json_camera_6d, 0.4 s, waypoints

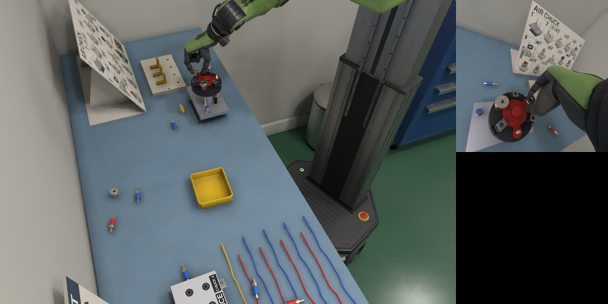R -98 -266 1261, -1 67 74, -98 -17 13, 9, tips 11 31 125, 19 64 126, 6 45 69, -10 42 62. Base. Camera 927, 1 -66 -76
{"arm": {"position": [-0.098, -0.266, 1.261], "rotation": [-0.211, 0.721, -0.660, -0.977, -0.165, 0.133], "gripper": 0.009, "thumb": [0.011, 0.031, 0.125], "index": [0.019, 0.064, 0.126], "middle": [0.006, 0.045, 0.069], "ring": [-0.010, 0.042, 0.062]}, "base": [0.000, 0.000, 0.000]}

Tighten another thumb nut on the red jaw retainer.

{"arm": {"position": [-0.098, -0.267, 1.261], "rotation": [-0.213, 0.722, -0.659, -0.977, -0.167, 0.133], "gripper": 0.014, "thumb": [0.016, 0.026, 0.125], "index": [0.015, 0.069, 0.125], "middle": [0.006, 0.045, 0.069], "ring": [-0.010, 0.042, 0.062]}, "base": [0.000, 0.000, 0.000]}
